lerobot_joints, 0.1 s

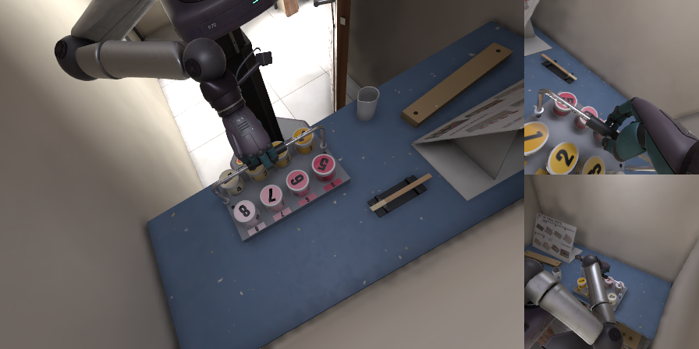R joints 91 109 75 133 39 -66 -131, 421 -70 184, 0 0 -100, 100 1 0, 16, tips 15 31 124, 24 62 125, 6 62 125, -10 40 60, -20 39 54. Torso joints 878. Base. Camera 733 -88 697, -47 -2 -88, 43 87 -25
{"j1.pos": 90.5, "j2.pos": 109.3, "j3.pos": 74.5, "j4.pos": 132.7, "j5.pos": 38.5, "j6.pos": -66.1, "j7.pos": -131.2, "grip.pos": 17, "thumb_x.pos": 15.2, "thumb_y.pos": 30.8, "thumb_z.pos": 123.8, "index_x.pos": 23.6, "index_y.pos": 61.8, "index_z.pos": 125.4, "middle_x.pos": 5.9, "middle_y.pos": 61.7, "middle_z.pos": 125.1, "ring_x.pos": -9.6, "ring_y.pos": 39.7, "ring_z.pos": 60.4, "little_x.pos": -20.3, "little_y.pos": 38.5, "little_z.pos": 54.4, "t1.pos": 878.3, "forward.pos": 0.0, "left.pos": 0.0, "turn_left.pos": 0.0}

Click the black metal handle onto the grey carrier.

{"j1.pos": 91.6, "j2.pos": 110.3, "j3.pos": 72.1, "j4.pos": 132.1, "j5.pos": 35.9, "j6.pos": -63.7, "j7.pos": -131.5, "grip.pos": 1, "thumb_x.pos": 18.1, "thumb_y.pos": 55.7, "thumb_z.pos": 114.2, "index_x.pos": 21.7, "index_y.pos": 49.1, "index_z.pos": 121.0, "middle_x.pos": 5.4, "middle_y.pos": 50.1, "middle_z.pos": 120.0, "ring_x.pos": -9.8, "ring_y.pos": 39.9, "ring_z.pos": 60.7, "little_x.pos": -20.0, "little_y.pos": 39.2, "little_z.pos": 54.7, "t1.pos": 878.3, "forward.pos": -0.2, "left.pos": 0.0, "turn_left.pos": 0.0}
